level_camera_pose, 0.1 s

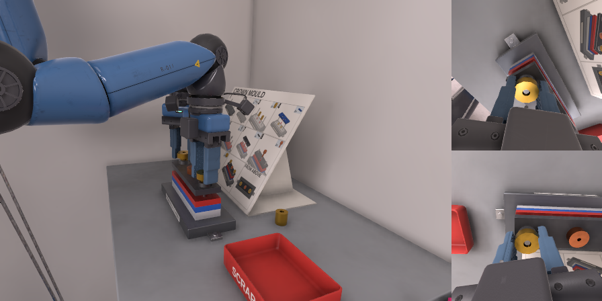R -37 189 528, -1 100 0, -60 -1 80, 34. L -98 188 672, 0 100 0, 95 0 -32, 33. Base. Camera 1159, 1 26 97, 100 -3 0
R491547382499600500440499580034 L475547418500600500595500468033 B500500500

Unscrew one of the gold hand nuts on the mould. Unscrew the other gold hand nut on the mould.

R492547382500600500438500579049 L476547418500600500595500470043
